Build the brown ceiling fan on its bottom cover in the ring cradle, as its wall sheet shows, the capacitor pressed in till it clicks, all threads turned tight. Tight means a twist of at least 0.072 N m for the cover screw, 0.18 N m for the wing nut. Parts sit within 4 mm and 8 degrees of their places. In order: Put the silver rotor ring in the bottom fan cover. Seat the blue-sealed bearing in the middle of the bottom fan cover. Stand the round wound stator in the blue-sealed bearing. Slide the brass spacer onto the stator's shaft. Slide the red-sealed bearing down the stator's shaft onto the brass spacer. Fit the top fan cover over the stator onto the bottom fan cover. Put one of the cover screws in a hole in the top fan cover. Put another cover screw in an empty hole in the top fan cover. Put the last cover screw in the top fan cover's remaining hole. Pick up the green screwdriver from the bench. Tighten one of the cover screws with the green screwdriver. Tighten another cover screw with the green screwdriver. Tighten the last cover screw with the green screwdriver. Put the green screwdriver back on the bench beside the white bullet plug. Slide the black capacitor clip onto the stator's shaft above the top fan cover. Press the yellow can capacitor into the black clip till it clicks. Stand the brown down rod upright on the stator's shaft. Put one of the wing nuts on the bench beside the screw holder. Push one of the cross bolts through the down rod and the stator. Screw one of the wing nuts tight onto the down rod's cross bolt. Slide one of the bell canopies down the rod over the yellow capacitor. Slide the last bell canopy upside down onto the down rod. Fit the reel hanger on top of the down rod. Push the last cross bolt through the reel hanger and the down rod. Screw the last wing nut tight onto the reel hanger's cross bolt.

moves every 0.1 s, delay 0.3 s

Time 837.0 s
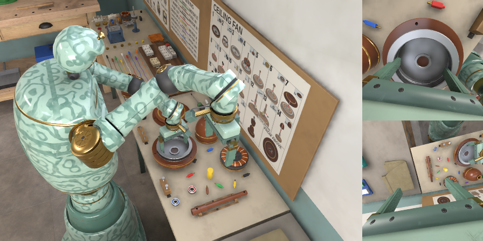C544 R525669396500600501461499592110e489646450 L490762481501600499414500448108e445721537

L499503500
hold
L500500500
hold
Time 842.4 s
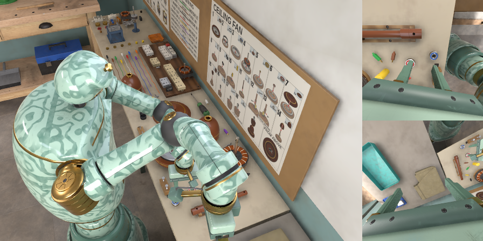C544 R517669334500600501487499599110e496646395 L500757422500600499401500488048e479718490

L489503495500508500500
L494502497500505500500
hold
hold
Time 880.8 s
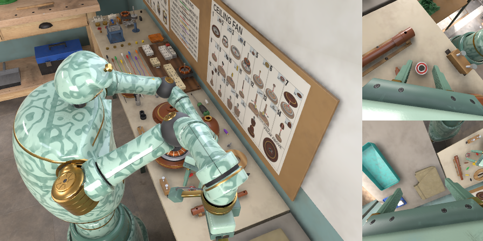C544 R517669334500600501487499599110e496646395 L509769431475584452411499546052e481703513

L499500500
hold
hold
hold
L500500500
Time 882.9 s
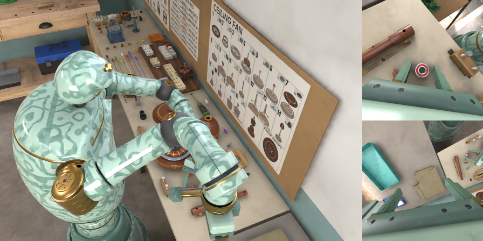C544 R517669334500600501487499599110e496646395 L508773430475584452411500546052e481706512

L499499500
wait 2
L500499500499501500460
L500500500499501500460
L500500500500500500460
L499500500500500500490
L499500500500500500490
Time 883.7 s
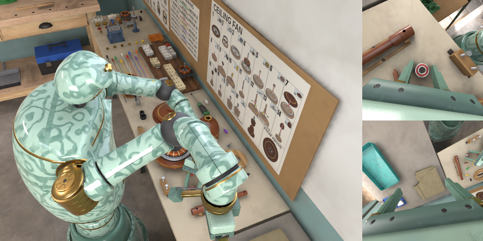C544 R517669334500600501487499599110e496646395 L508772430475584451411500546034e481706512

L499500500500500500490
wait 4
L500489500
L500475500
L500460500
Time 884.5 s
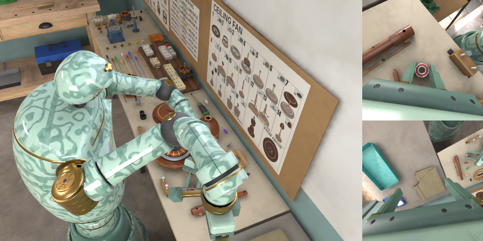C544 R517669334500600501487499599110e496646395 L508772430475584452411500546034e481706512

L499450500
L499442501
L498437503
L494438512
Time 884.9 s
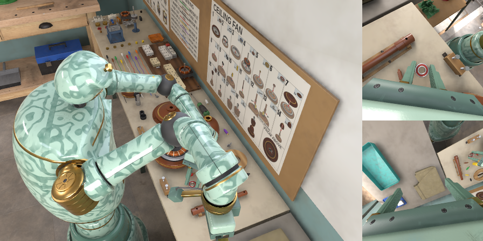C544 R517669334500600501487499599110e496646395 L509761430475584452411500546034e482701514

L490442524
L484456539
L479471551500501501500
L476486558
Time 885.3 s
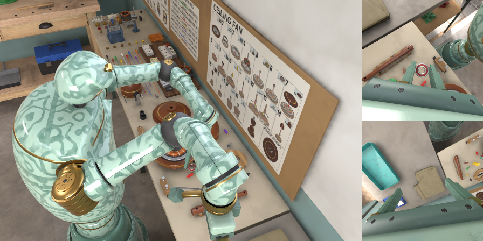C544 R517669333500600501487499599110e496646395 L507736433476584451411501546034e483686520

L476495560
L478500556501501501500
L480501549
L484501539
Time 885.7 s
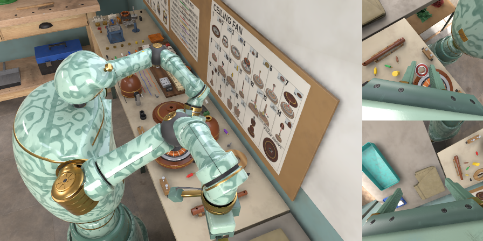C544 R517669334500600501487499599110e496646395 L499725454476584451411501546034e473678537

L488501530500501501500
L491501521
L493501514500501500500
L496500508
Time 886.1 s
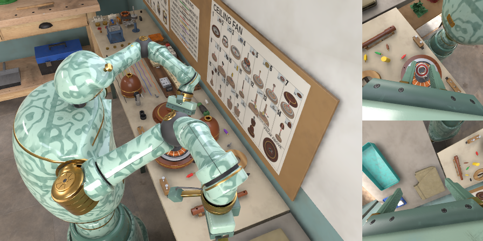C544 R517669334500600501487499599110e496646395 L491725473475584452411500546034e457677551

hold
hold
hold
hold
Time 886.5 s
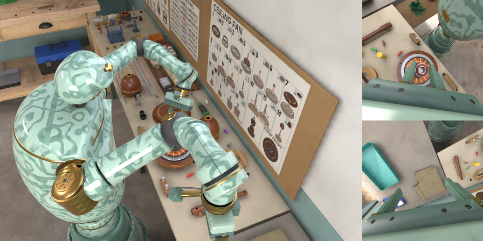C544 R517669334500600501487499599110e496646395 L489726478474584452412500547034e452678555

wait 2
L500501500
L500503500
L500504500
L500504500
L499505500
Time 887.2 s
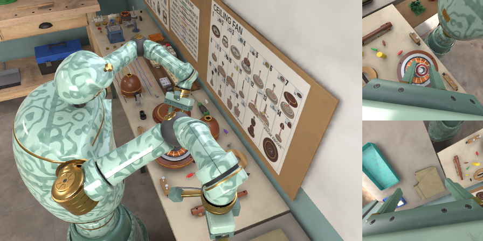C544 R517669334500600501487499599110e496646395 L489726478474584452412500547034e452678555

L499505500
L499505500
L500505500
L500505500
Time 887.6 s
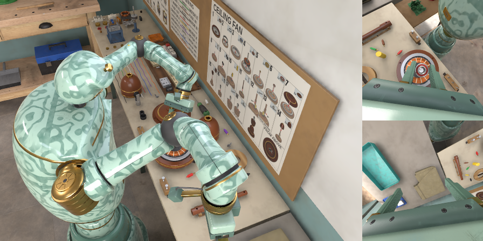C544 R517669334500600501487499599110e496646395 L489728478474584452412500547034e452678555

L500504500
L499503500
hold
hold
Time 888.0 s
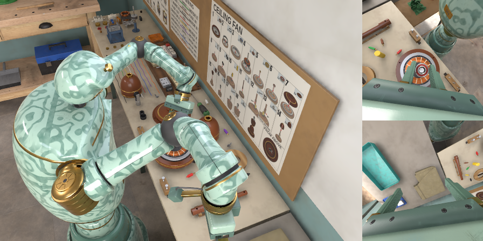C544 R517669334500600501487499599110e496646395 L490731478474584452412500547034e452680555

hold
L500511500
L500523500
L499532499
L500535499
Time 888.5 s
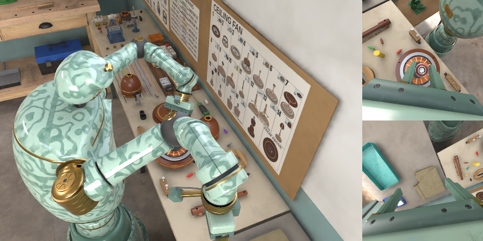C544 R517669334500600501487499599110e496646395 L489731478474584452412500547034e452680555

L500531500
L499525500500500500500
L499518500
L499513500
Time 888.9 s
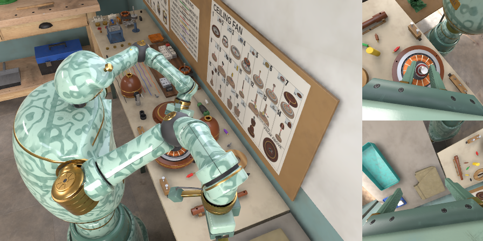C544 R517669334500600501487499599110e496646395 L490743478474584452412500548034e452686554

L500507500
hold
hold
hold
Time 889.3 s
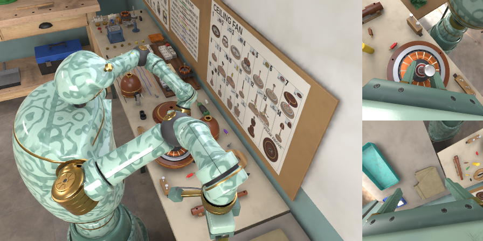C544 R517669334500600501487499599110e496646395 L489752478474584452412500548034e453690553

hold
L499501500
L499503499
L500504499
L500504499
L500499500
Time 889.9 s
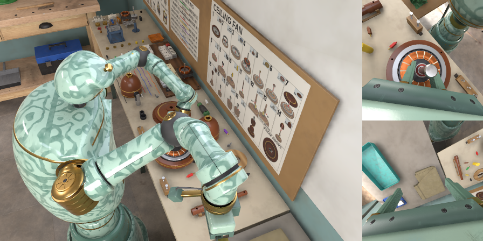C544 R517669334500600501487499599110e496646395 L489753478474584452412500548034e453690553

hold
hold
hold
hold
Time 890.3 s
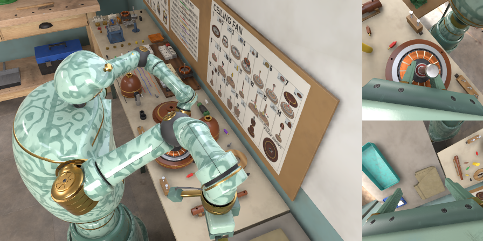C544 R517669334500600501487499599110e496646395 L490754478474584452412500548034e453690552

hold
L499500500500500500512
hold
hold
hold
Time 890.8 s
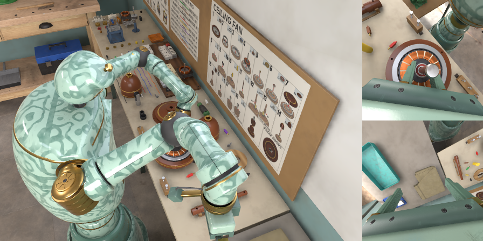C544 R517669334500600501487499599110e496646395 L490754478474584452412500548046e453690552

L503490505500500500525
L506478512
L510467520501501500500
L511463529501506499500
L506475545503523495500
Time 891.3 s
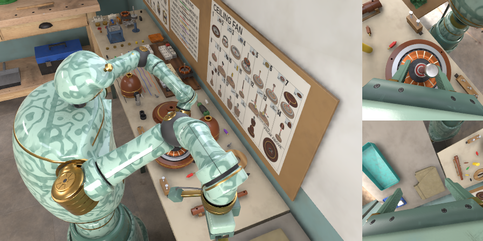C544 R517669334500600501487499599110e496646395 L490751480474584452412500548071e452688553

L500492559505541492500
L496506565506551490500
L495513564506553491500
L494515564505554496500
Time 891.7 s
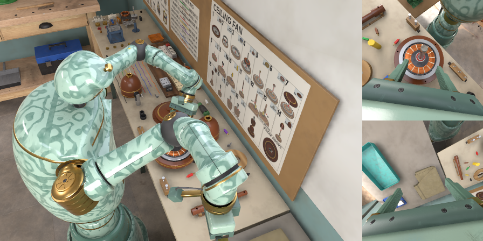C544 R517669334500600501487499599110e496646395 L494740491471586457419502559071e451683555

L493515563505554501500
L494514558504551504500
L495512552503546506500
L496510542503536506500
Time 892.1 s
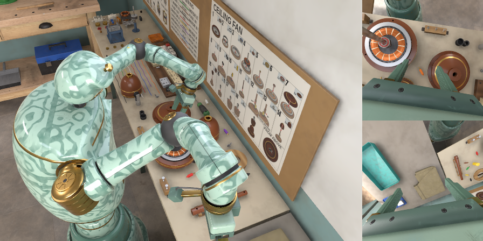C544 R517669334500600501487499599110e496646395 L492744518461592490480503598071e449683556

L497507531503527504500
L498505522503519503500
L499504515502514502500
L499502509501508501500
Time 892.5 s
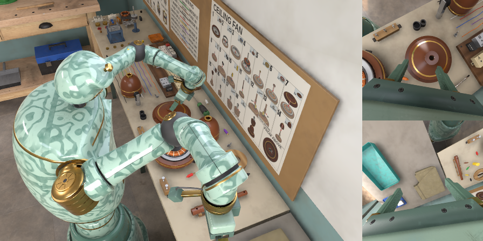C544 R517669334500600501487499599110e496646395 L490749539458589519542500591071e448686556

hold
hold
hold
hold
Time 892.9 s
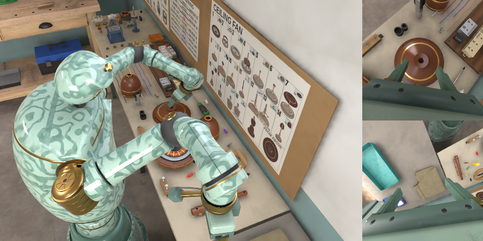C544 R517669334500600501487499599110e496646395 L489750546460587530560500580071e446687557

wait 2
L495507501
L491515503
L488519505
L489518506
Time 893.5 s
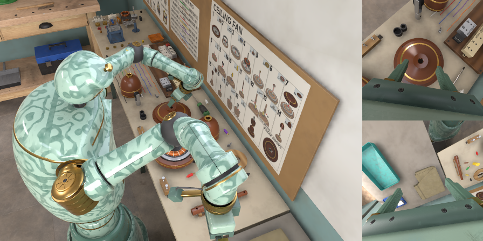C544 R517669334500600501487499599110e496646395 L489751546460587531561500580071e445688557

L491515505
L494512504
L495509503
L496507502
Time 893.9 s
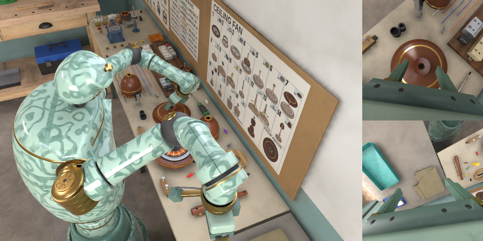C544 R517669334500600501487499599110e496646395 L485758548460586531561500580071e443690557

hold
L499501500
hold
hold
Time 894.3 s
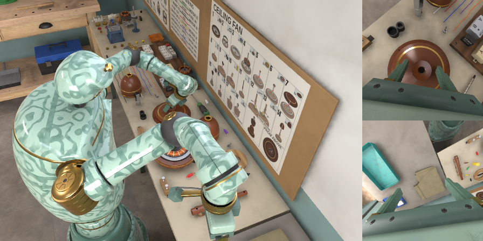C544 R517669334500600501487499599110e496646395 L483762549460586531561500580071e441692558

L500499500500500500460
L500499500500500500460
L500500500500500500460
L500500500500500500490
L500500500500500500490
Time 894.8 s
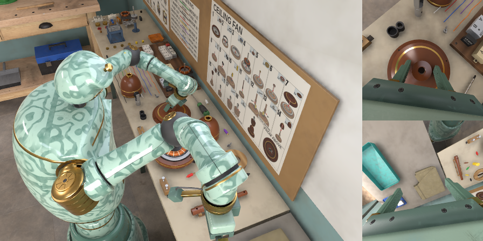C544 R517669334500600501487499599110e496646395 L483762549460587531561500580050e441692558

L500500500500500500490
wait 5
R499499498499499500500
R497499495498498501500
R494499491496498501500
R492498487495497502500
R490496483493495503500e506509494
R488495480492493504500e508512491
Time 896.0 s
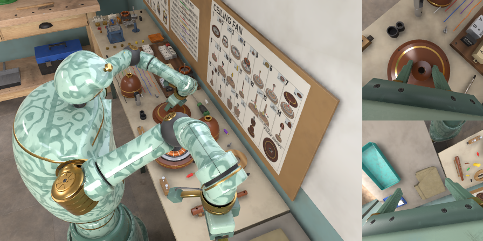C544 R516669332499600499485501599110e497647395 L483762549460586531561500580050e441692558

R486494478490492506500e508512491
R483492476488492508500e508515489
R480488475487491509500e509516488
R478486475486489511500e510520486 L499500500
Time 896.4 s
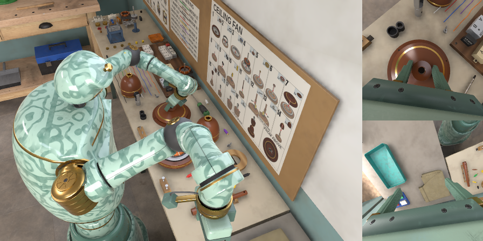C544 R511667325495599489477510597110e499651392 L483762549460586531561500580050e441692558

R477482475485488514500e509521487
R475478477484488518500e509524485
R474473480483487521500e509528483
R473468484482487525500e508530483
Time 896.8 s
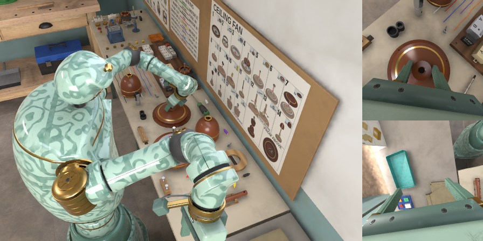C544 R504663316486595472463522591110e502656388 L483762549460587531561500580050e441692558

R475463490482488529500e507532481
R478458497482489533500e505533481
R482455506482490537500e503536480
R487453516482492541500e501539478
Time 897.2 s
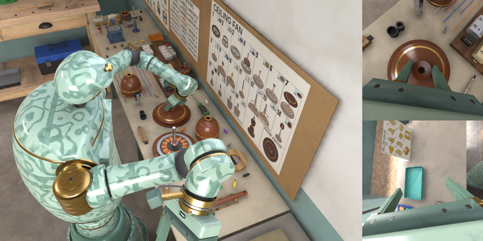C544 R493652307468578446440527575110e506667381 L483762549460587531561500580050e441692558

R495452527483495546500e498541476
R504453539483499549500e495541475
R512458552483503552500e492543474
R522467564481508554500e489544472
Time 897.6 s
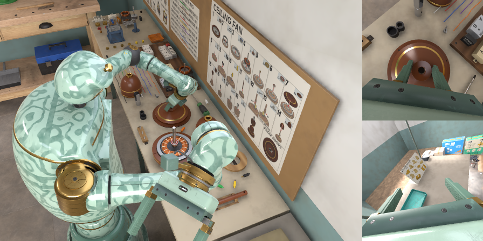C544 R486633309447539425420507560110e507681373 L483762549460587531561500580050e441692558

R530478574478514554500e483546464
R528490569471521546500e477542449
R515498547466521530500
R503500525463517516500
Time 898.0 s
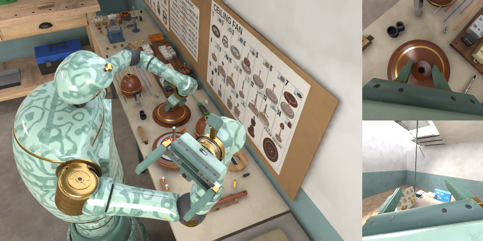C544 R491616330439477424432465565110e504698363 L483762549460587531561500580050e441692558

R497500518461511510500e464507428
R498502521461508511500e460499433
R504507531461507515500e457491437
R517516553461513522500e460483445
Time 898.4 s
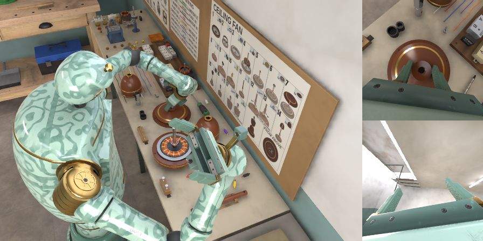C544 R499614351447423464471476593110e493711339 L483762549460587531561500580050e441692558

R534529579466522527500e475482465
R546538592470527525500e496485488
R548540592471523521500e512487504
R546540586470517519500e520487511
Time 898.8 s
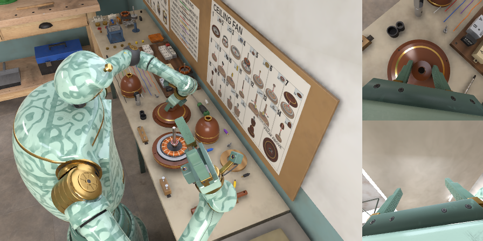C544 R502617365467407518483525595110e477708314 L483762549460587531561500580050e441692558

R539542582468512517500e523485515
R531549579465508515500e523482516
R521557575462505512500e523480517
R512564568460503509500e522478517
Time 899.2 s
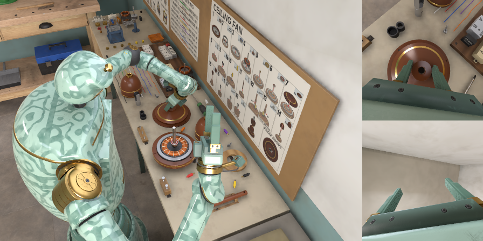C544 R524635406512423563499563577110e482702315 L483762549460586531561500580050e441692558

R504570559458501507500
R497574548457498504500e519474517
R492576535457497502500e517472515
R487575521457495500500e515469515
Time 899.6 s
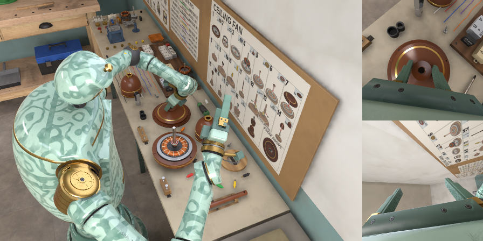C544 R532656432526461588491590543110e489696321 L483762549460586531561500580050e441692558

R486571507457494498500
R484563495458491496500
R484551485460490494500e509463513
R484535477463488491500e506459511
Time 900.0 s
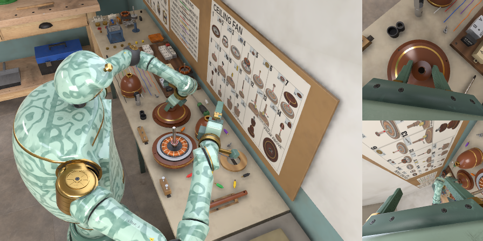C544 R530688448524519595487598484110e496687327 L483762549460586531561500580050e441692558

R486519473468488490500e502458508
R489508472472488490500e499458508
R492501472475489490500e497461508
R493499472477490491500e496466506
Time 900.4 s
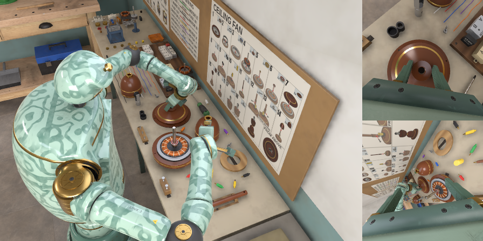C544 R524710443516566574500575434110e500672332 L483762549460586531561500580050e441692558

R494497471479491493500e493467506
R496495471480492494500e492469504
R497495473482493494500e492474504
R498494476484494495500e492476504
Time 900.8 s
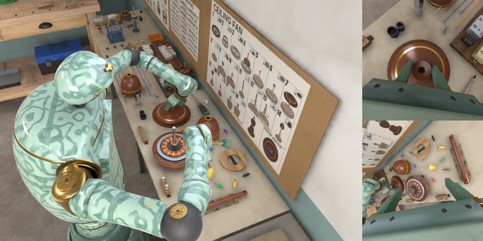C544 R520712431517586548520545413110e498657335 L483762549460586531561500580050e441692558

R498493478486495496500e492478504
R498493480488496497500e493483503
R499494483490497498500e494487501
R499495486492497498500e495490502
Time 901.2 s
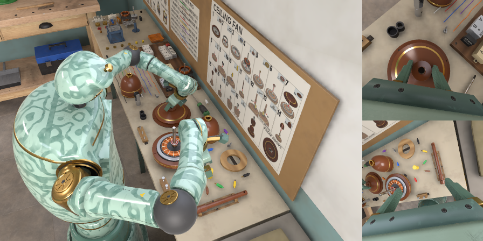C544 R518710420521594527532519407110e495646336 L483762549460586531561500580050e441692558

R499496490494498499500e496491502
R499497494496499499500
R499498497
hold
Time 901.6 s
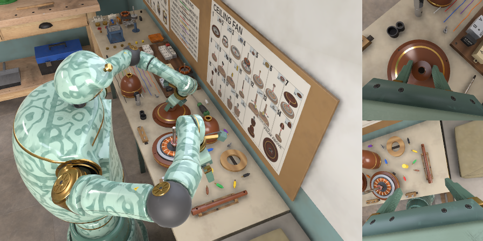C544 R518708412523596514537504407110e492640336 L483762549460586531561500580050e441692558

R500500500499500500500
hold
hold
R494508507504494499460 L500488500
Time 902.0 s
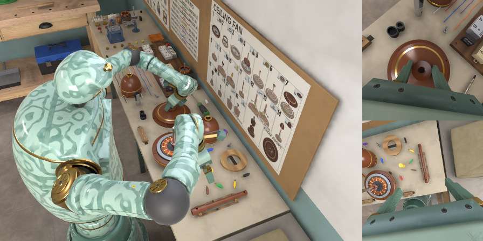C544 R517708410524597510538500408110e491638336 L483762549460586531561500580050e441692558

R488519515507488497460 L500474500
R481530523511481496460 L500456500
R476537530514476495460 L500443499
R471544536517472494460 L501434500
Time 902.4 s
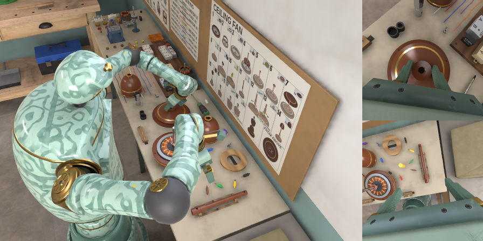C544 R517709412524596512541501409105e492640336 L483761549460586531561500579050e441692558

R468547539519470492472 L501431500e499458503
R467546540520470489500 L501431497500497500500e499455501
R467544538520472487500 L501432492501493498500
R469540535519476487500 L502440479501483495500e503450492
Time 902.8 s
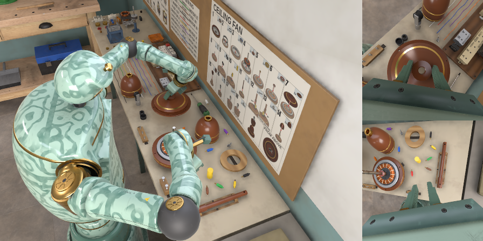C544 R508724423523590536568511427024e498656335 L483740549460587530561500579050e439681560

R472536531518479487500 L503450464500472491500e502444488
R477529526515483488500 L504466451499460488500e500451487
R481523520512486490500 L506482441499451487500e499467490
R486517514509490493500 L506494436498446489500e502485494
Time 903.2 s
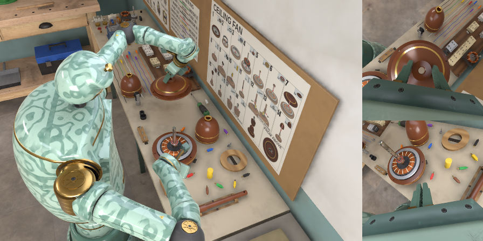C544 R496743439518574565592511462003e501684336 L483714545460588526551498586050e439663559

R490513510506493495500 L507497434496445493500e503498498
R494508506504496497500 L507497433494445497500e503505501
R497503502502498499500 L507497433492445500500e504506501
L506498434490445504500e504504500
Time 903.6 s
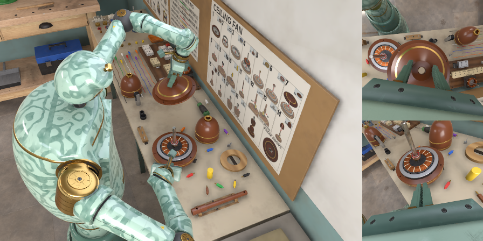C544 R488753448512560579599502484003e497701337 L486706523468595500487496599050e439649555

L506501435489446508500e506507500
L505513445489455509500
L505528460491467507500
L502534477495480504500
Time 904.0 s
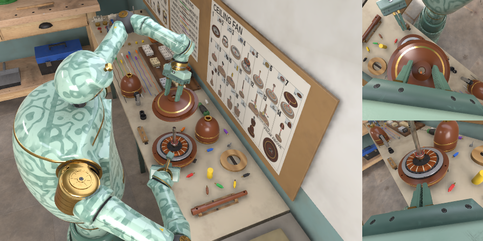C544 R487755449510557581599500487003e496704337 L489706495481593469420504560050e441650555

L500531491
L499523498499498500500
L499517500
L499509500
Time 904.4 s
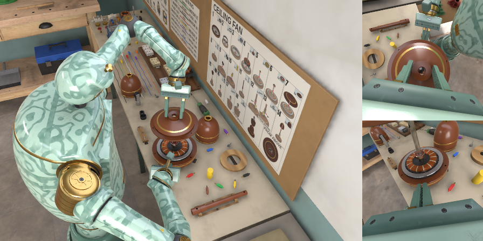C544 R487755449510557581599500487003e496705337 L491718478493587451401499513050e445657555

hold
L500499500
hold
hold
